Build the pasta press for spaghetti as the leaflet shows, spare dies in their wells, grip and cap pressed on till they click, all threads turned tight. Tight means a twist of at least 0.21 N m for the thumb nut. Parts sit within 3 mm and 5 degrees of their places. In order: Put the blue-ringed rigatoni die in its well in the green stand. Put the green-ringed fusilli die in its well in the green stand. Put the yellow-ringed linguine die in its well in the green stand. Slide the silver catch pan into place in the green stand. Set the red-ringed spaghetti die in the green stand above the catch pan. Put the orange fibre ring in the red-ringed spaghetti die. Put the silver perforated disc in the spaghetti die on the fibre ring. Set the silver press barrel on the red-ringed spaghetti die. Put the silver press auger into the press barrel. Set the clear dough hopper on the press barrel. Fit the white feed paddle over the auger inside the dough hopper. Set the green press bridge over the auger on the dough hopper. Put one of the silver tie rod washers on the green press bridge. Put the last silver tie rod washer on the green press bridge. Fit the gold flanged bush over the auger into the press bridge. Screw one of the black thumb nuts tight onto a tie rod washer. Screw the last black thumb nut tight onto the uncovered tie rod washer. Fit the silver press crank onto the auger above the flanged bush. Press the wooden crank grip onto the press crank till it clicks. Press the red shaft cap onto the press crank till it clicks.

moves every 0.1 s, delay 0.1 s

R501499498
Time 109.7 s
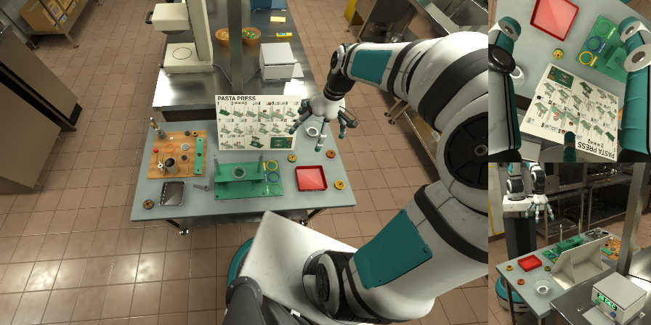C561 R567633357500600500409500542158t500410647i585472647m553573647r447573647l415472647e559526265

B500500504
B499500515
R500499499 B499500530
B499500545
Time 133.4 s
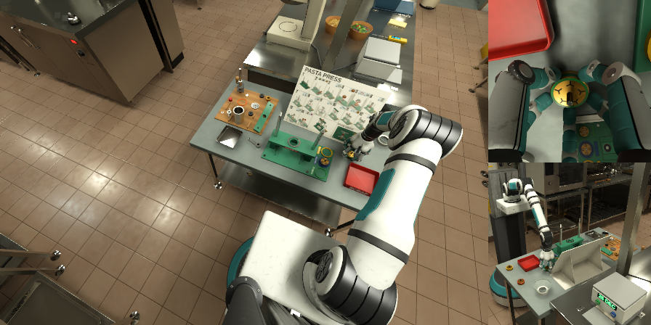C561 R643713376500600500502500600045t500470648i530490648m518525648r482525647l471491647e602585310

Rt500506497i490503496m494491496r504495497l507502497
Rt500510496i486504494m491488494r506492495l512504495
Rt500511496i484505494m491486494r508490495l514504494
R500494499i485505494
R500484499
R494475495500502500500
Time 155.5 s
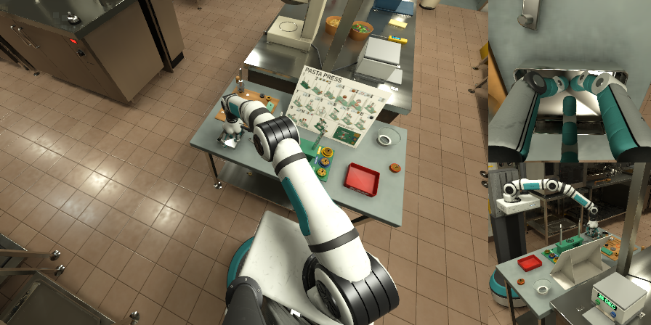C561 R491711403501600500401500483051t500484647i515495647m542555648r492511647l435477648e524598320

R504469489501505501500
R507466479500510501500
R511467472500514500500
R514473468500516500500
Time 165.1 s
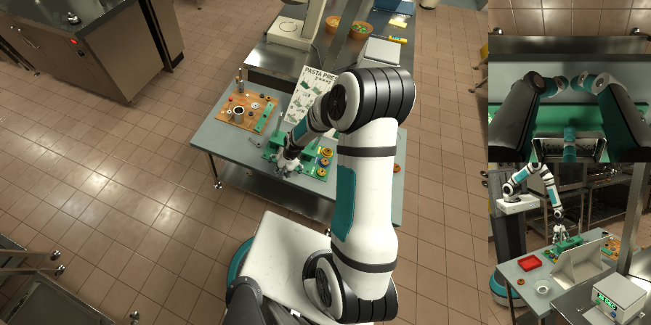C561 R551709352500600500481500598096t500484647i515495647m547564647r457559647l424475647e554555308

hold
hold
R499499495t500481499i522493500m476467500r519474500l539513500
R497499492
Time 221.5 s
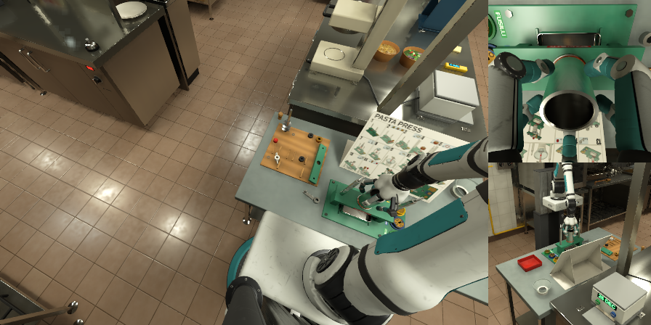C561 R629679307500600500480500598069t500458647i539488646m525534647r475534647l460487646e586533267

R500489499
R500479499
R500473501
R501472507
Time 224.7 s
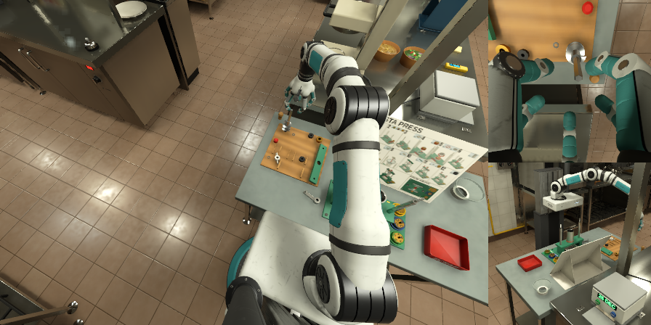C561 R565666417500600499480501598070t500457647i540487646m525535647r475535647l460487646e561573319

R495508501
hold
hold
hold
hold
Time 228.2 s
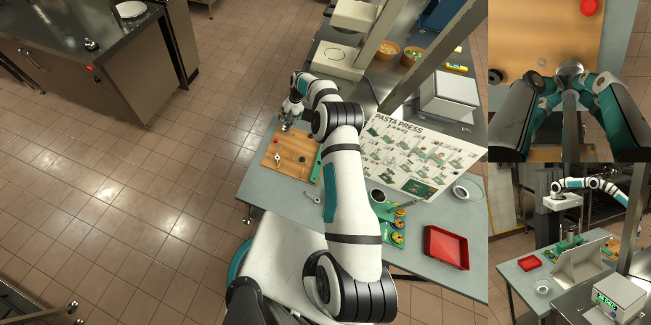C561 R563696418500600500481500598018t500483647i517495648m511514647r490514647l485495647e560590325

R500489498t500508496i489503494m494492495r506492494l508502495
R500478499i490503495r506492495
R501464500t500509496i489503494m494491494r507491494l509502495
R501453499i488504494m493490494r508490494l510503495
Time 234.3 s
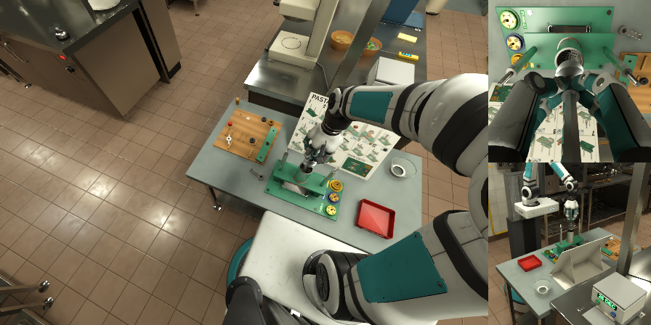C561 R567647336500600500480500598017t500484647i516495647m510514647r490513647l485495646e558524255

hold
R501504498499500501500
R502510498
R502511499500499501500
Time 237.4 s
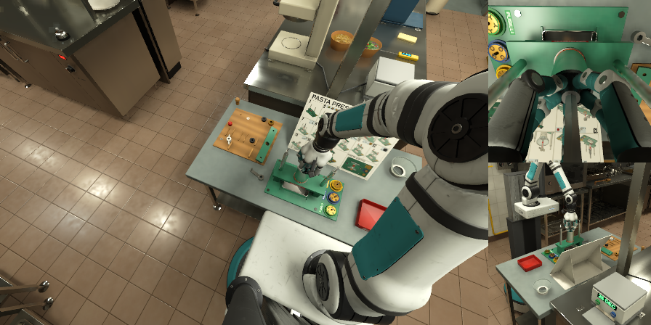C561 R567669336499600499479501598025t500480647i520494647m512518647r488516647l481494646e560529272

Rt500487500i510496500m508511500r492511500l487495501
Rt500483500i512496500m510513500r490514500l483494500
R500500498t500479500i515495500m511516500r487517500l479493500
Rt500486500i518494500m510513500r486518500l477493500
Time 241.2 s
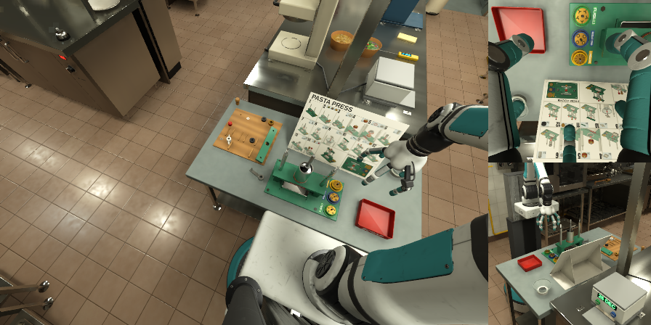C561 R620644317498600499480500598130t500427647i570478647m543559647r457558647l431478647e567524253

R553517505
R552518509
R550519512
R549521516
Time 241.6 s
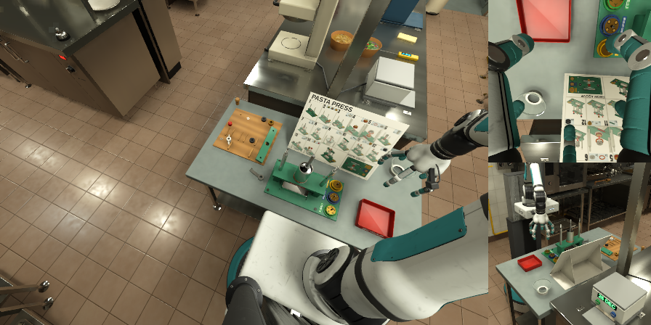C561 R646651319498600499480500598130t500427647i570478647m543559647r457558647l431478647e586532265

R547522519
R545523521
R543524523
R541526525
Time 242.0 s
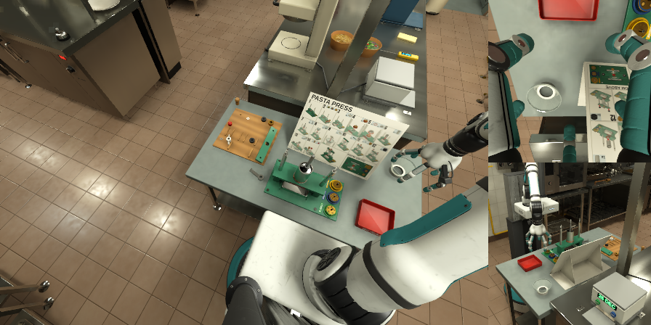C561 R663659326499600499480501598130t500427647i570478647m543559647r457558647l431478647e598541273

R539527527
R536529529
R534531530
R531534529
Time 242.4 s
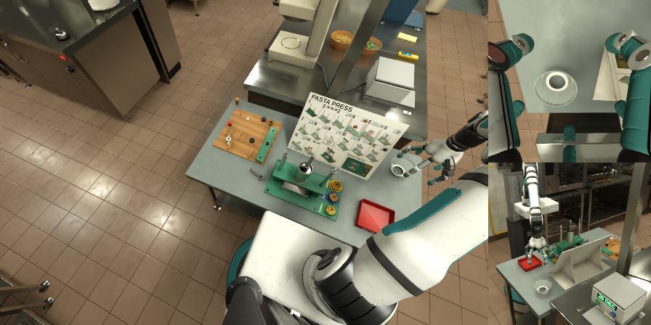C561 R680671337499600499480501598130t500427647i570478647m543559647r457558647l431478647e611557283

R529538528
R524540525
R517540520
R510535513
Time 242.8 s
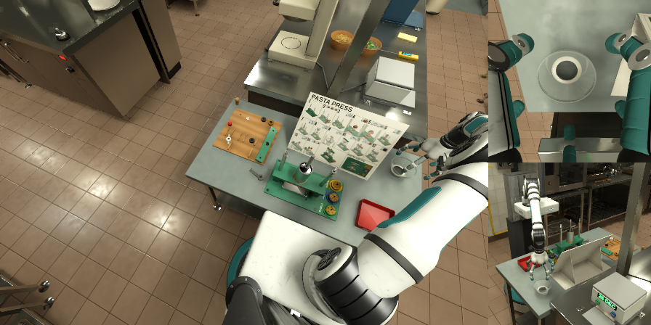C561 R693686348499600499480501598130t500427647i570478647m543559647r457558647l431478647e621581291

R505528507502500498500
R501517503
R499507501
hold
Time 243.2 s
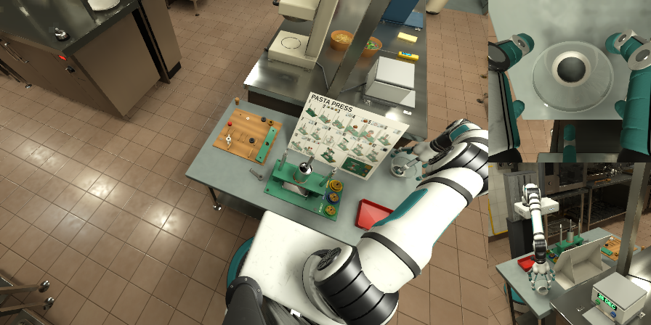C561 R696698351500600500480500598130t500427647i570478647m543559647r457558647l431478647e624593293

R499500500500500500500
hold
hold
R498505499
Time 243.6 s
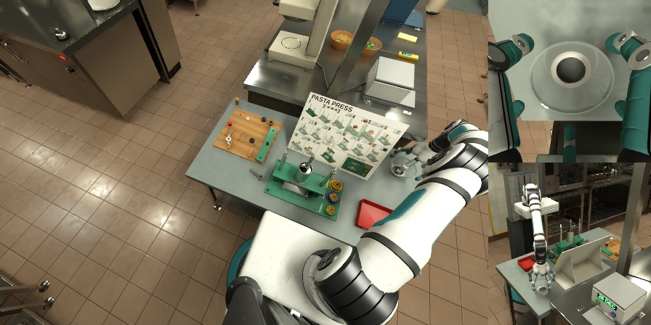C561 R696699352500600500480500598130t500427647i570478647m543559647r457558647l431478647e624594293

R498510499
R498511499
R499508499
R499504499
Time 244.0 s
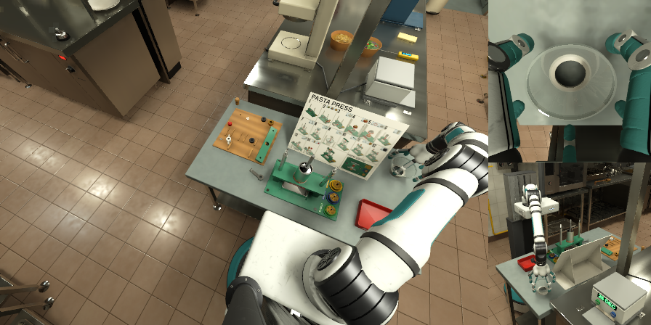C561 R696702352500600500480500598130t500427647i570478647m543559647r457558647l431478647e624596294

hold
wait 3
R499499500
R498499500
hold
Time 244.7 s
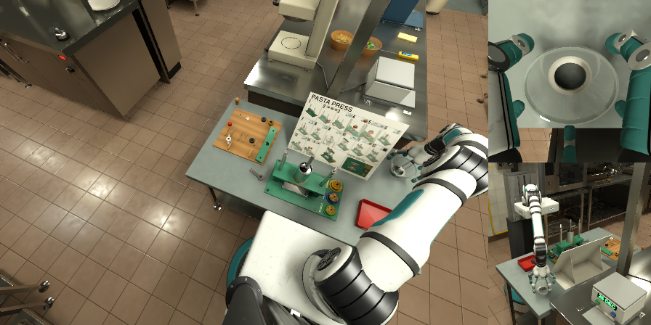C561 R696703352500600500480500598130t500427647i570478647m543559647r457558647l431478647e624597294

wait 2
Rt500504500i497501500m499498500r502498500l502501500
Rt500505500i495501500m498497500r503497500l504501500
Rr503496500
Ri495501500m498497500r502496500l504501500
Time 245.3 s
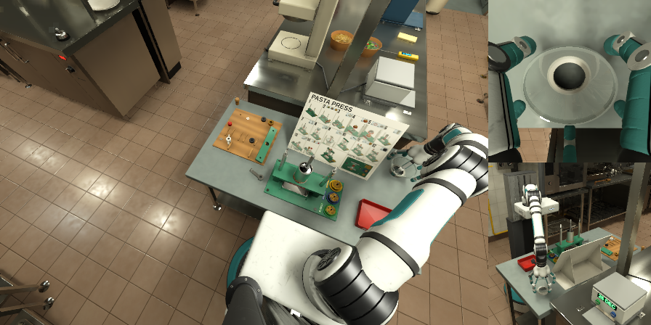C561 R696704352500600500480500598123t500431647i566478647m541557647r460556647l434479647e624597294

Rt500502500i495502500m498497500r502496500l504501500
Rm498497500r503496500l504501500
Rt500502500i495502500m498497500r503496500l504501500
Rt500503500i495502500m498497500r503496500l504501500
Rt500503500i499500500m498497500r500501500l504501500
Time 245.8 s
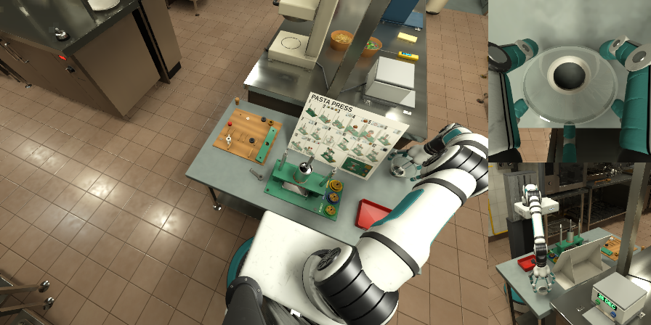C561 R696704352500600500480500598115t500433647i561480647m539554647r462552647l438480647e624597294

Rt500504500i501500500m498497500r500501500l499500500
Rm498496500
Rt500500499i497501500m499499500r501498500l502501500
Rt500503500i492502500m496494500r505493500l508502500
Rt500507500i487504500m493490500r508489500l513504500
R499493499t500509500i486504499m492489499r509488499l514505499
R499483499i487505499r508489499l513505499
R496472496
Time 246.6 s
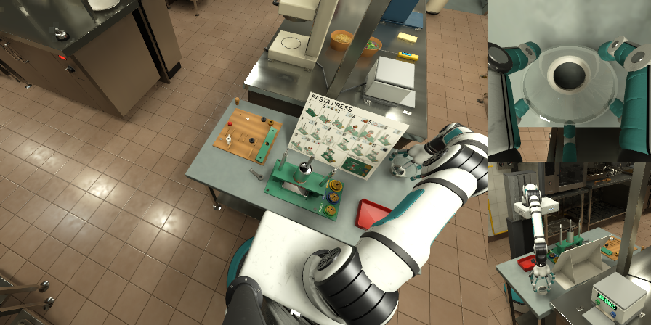C561 R696701352500600500480500598110t500436647i560480647m537550647r463551647l440480647e623594294

R489464489
R482459482
R476459476
R471461472
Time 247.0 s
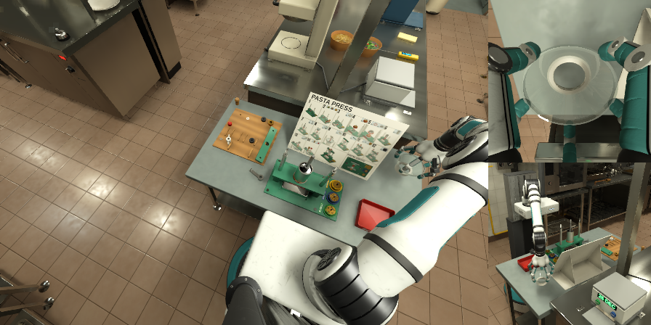C561 R689685345500600500480500598110t500436647i560480647m537550647r463551647l440480647e618573289

R468463471
R466465472
R465467473
R463468474
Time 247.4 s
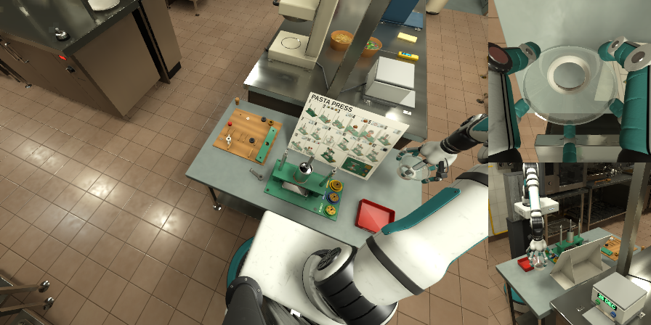C561 R677672335501600501480499598110t500436647i560480647m537550647r463551647l440480647e610556282

R461469475
R460469476
R459470478
R457471480
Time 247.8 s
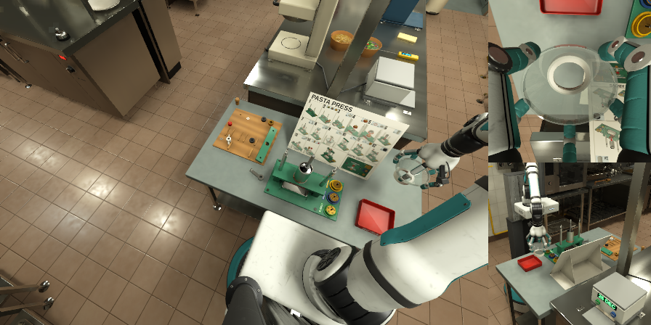C561 R660659325501600501480500598110t500436647i560480647m537550647r463551647l440480647e597540273

R455472483
R454472486
R453473488
R452474491
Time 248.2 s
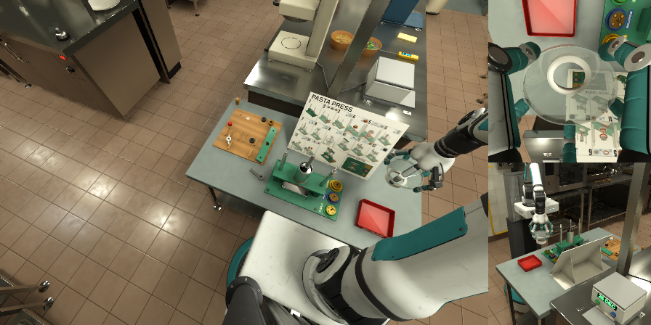C561 R641647318501600500480500598110t500436647i560480647m537550647r463551647l440480647e580529262

R451475495
R450476498
R450477501
R450479504
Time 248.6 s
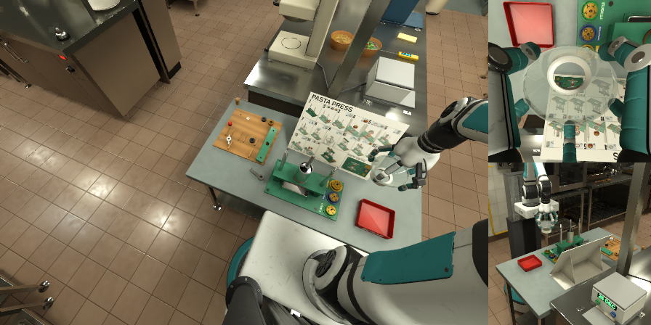C561 R617636317501600500480500598110t500436647i560480647m537550647r463551647l440480647e562523247

R449481508
R449483512
R449485515
R449489517
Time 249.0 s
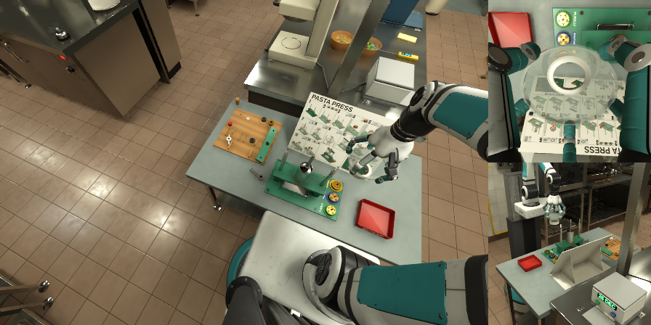C561 R598630321501600500480500598110t500436647i560480647m537550647r463551647l440480647e557523240

R450492520
R451497523
R453504525
R460515523
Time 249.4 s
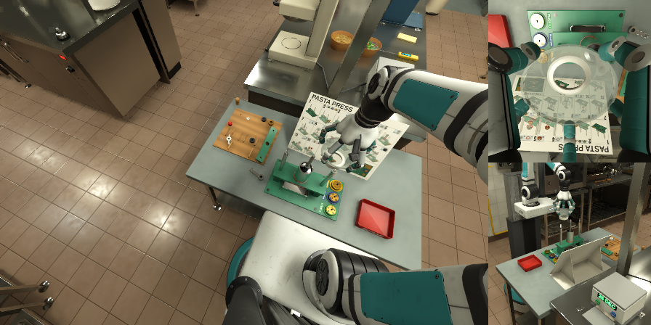C561 R577628330501600500480500598110t500436647i560480647m537550647r463551647l440480647e556523239

R470527518
R483536512
R493542505
R499538501
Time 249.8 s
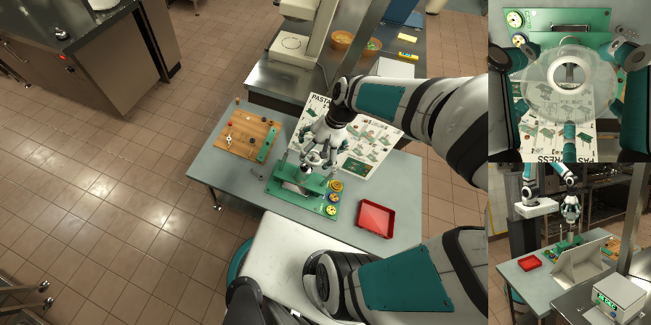C561 R566640337501600500480501598110t500436647i560480647m537550647r463551647l440480647e557523249

R500528499
R501516499
R501507499
R500502499
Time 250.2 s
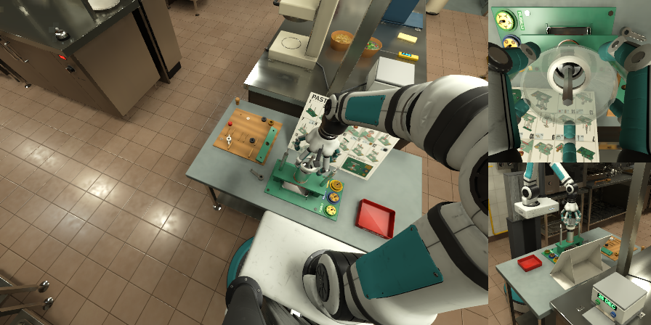C561 R566651337500600500480500598110t500436647i560480647m537550647r463551647l440480647e558524258

R500500499
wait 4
R501499499
R502499499
hold
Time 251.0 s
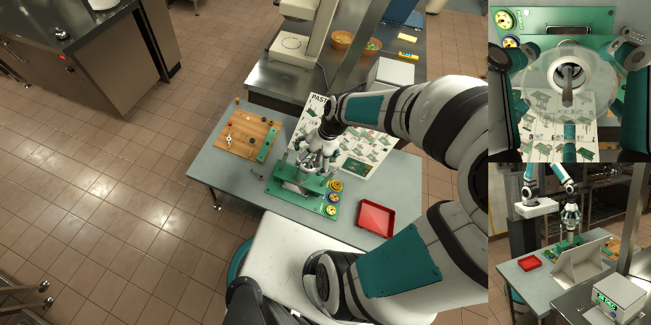C561 R566652337500600500480500598110t500436647i560480647m537550647r463551647l440480647e558525258

hold
hold
R501506499
R501513499
R501513498
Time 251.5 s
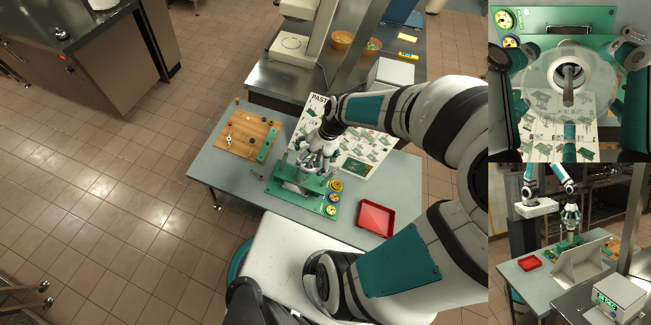C561 R566653337500600500480500598110t500436647i560480647m537550647r463551647l440480647e558525259

R501509499
R501506498
R501506499
R500506499
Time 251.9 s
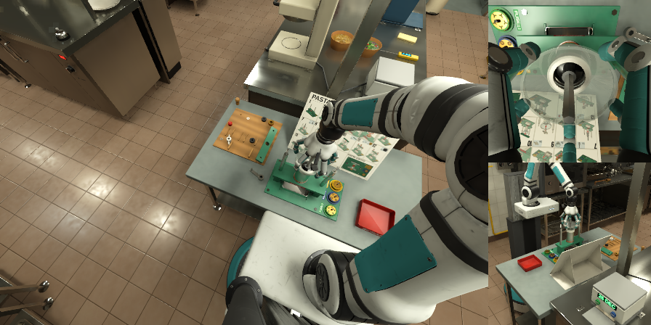C561 R566658337500600500480500598110t500436647i560480647m537550647r463551647l440480647e559526263

R500507499
R500505498
hold
hold
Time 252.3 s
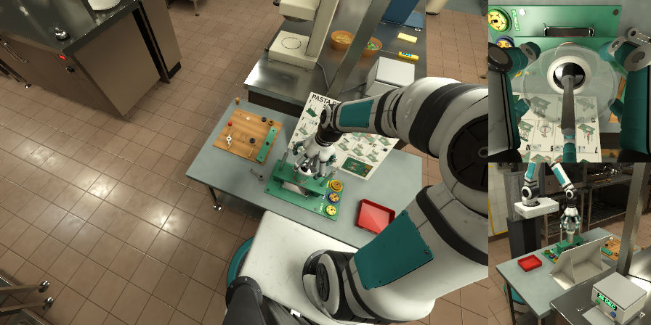C561 R566660337500600500480500598110t500436647i560480646m537550647r463551647l440480647e559526264

Rt500504500i493502500m496495500r504495500l506503500
Rt500499500i500499500m500499500r500499500l501500500
Ri501500500m501500500r500501500l499500500
Rt500499500i501500500m501500500
Rt500499500i501500500m500501500r500501500l499500500
Rm500501500r499501500
Rt500495500i505498500m503504500r497504500l495498500
R501499499t500494500i506498500m504506500r496505500l494498500
Rm503505500
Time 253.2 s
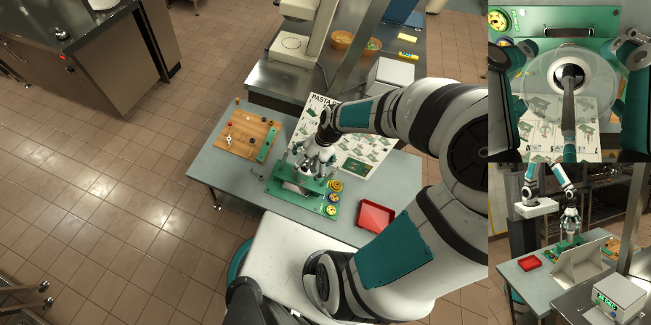C561 R566661337500600500480500598118t500432647i564479646m539554647r461555647l436479647e559526265

Rt500498500r498502500
hold
hold
R501495499
R500487499
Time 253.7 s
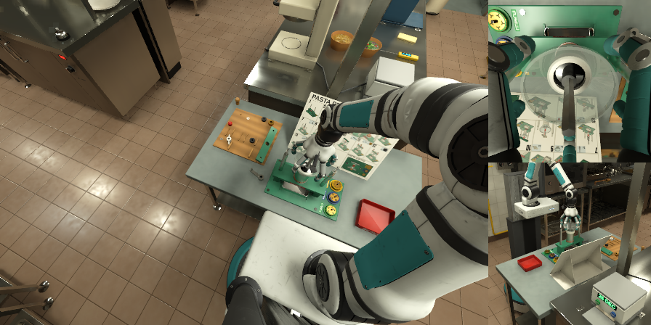C561 R566660337500600500480500598126t500429647i567478646m541557647r458557647l432478647e559526264

R500478499
R501472498
R501473499
R501478499
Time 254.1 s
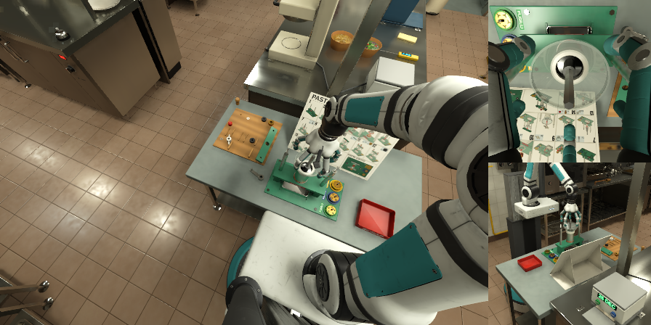C561 R566650337500600500480500598126t500429647i567478646m541557647r458557647l432478647e558524257

R500486499
R500494499
hold
R501499499
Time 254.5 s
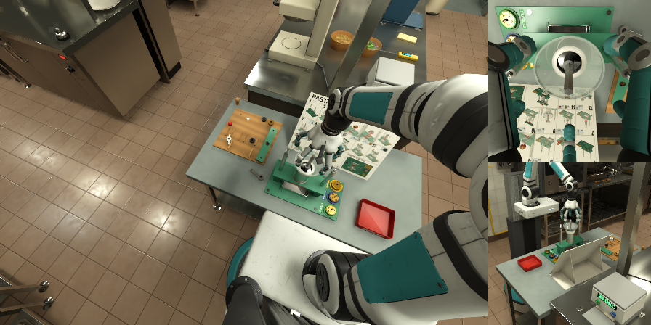C561 R566646337500600500480500598126t500429647i567478646m541557647r458557647l432478647e558524254

hold
Rt500499500i503499500m501501500l498499500
Rt500494501i512496499m504505501r497505501l486496499
Rt500489501i531490493m508510501r493510501l470491493
Rt500486500i535489488m508511500r491513500l464489487
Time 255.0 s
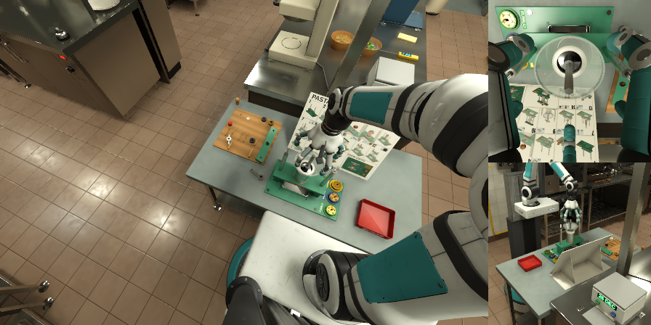C561 R566646337500600500480500598133t500425647i574476646m544561647r456560647l425475647e558524254

Rt500487499i530490486m508510499r492510499l473491487
Rt500491499l484495490
Ri508497493l492497494
Rt500499500i504499496l494498495
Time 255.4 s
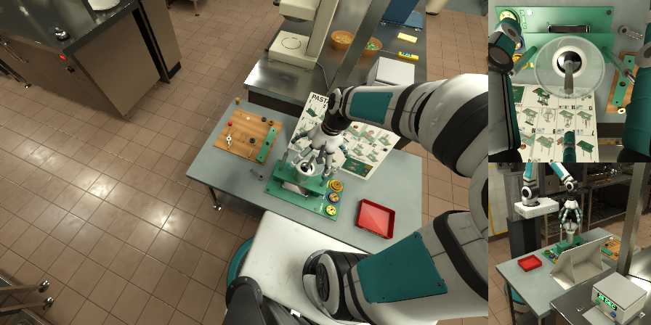C561 R566646337500600500480500598158t500409647i610464632m553573646r447572646l391465632e558524254

hold
R500497499t500505500m497497500r503497500
R500491499t500508500m495494500r505494500
R497487500500499500500t500510500m494492500r506492500
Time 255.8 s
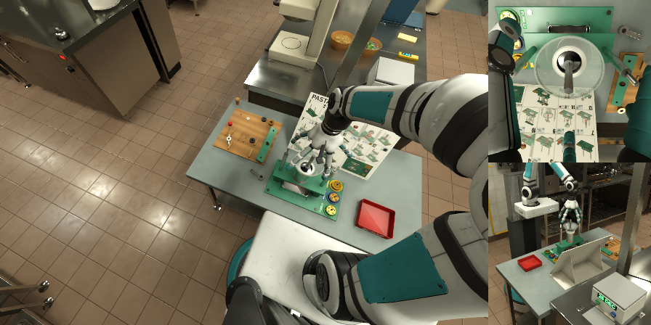C561 R566645337500600500480500598158t500412647i612464629m552571647r449571647l388464630e558524254

R492486501500497500500t500510500m494492500r506491500
R486488502500494500500t500509500m494492500r506491500
R480491504500492500500t500507500m494491500r506491500
R476496506500491501500t500505500m493491500r507491500
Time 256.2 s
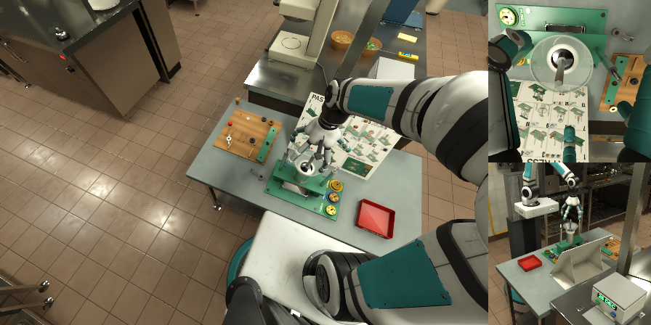C561 R560640338500600500472500596131t500426647i612464629m543559647r457558647l387464629e557523252

R474500507500490501500t500505500m493491500r507491500
R473503508500489500500t500506500m493491500r507491500
R473505508500489500500t500507500m493491500r507491500
R474507509500489501500t500508500m493490500r507490500
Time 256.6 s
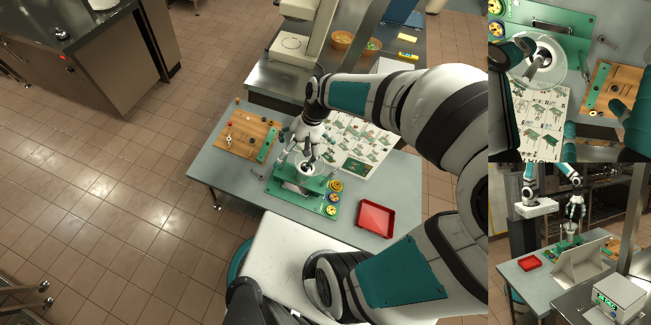C561 R550641342501600499459501591111t500432647i612464629m536550647r464549647l387464629e556524255

R475508509500489501500t500509500m493490500r507490500
R475509509500489501500t500509500m493490500r507490500
R475509510501489501500t500509500m493490500r507490500
R475511511501489500500t500508500m493490500r507490500
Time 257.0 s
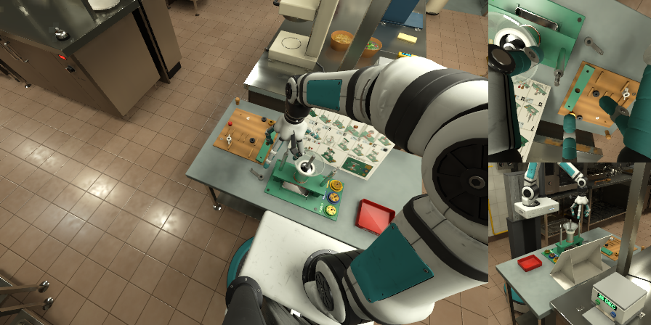C561 R539645346500600499445501583085t500442647i612464629m528539647r472538647l387464629e553525262

R476511512501489500500t500509500m493490500r507490500
R476512512500489501500t500510500m493490500r507491500
R477512512500489501500t500511500m493491500r507491500
R477513513500490500500t500511500m497495500r503496500
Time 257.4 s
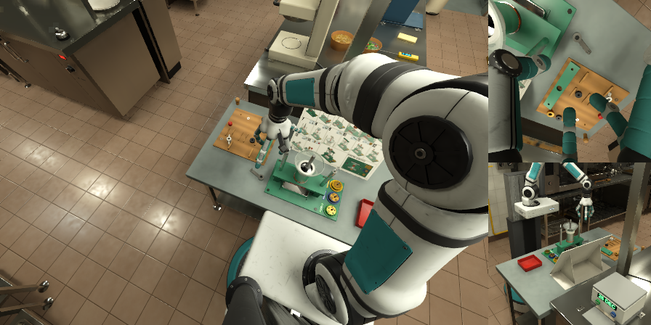C561 R527651353500600499430500572056t500456647i612464629m519526647r482525647l387464629e548529272

R477513513501490500500t500511500m497496500r503496500
R478514514501489501500t500511500
R479514515500489501500t500504499m499499499
R480515515500489500500t500504498i499500501m497496498r502496498l501500501
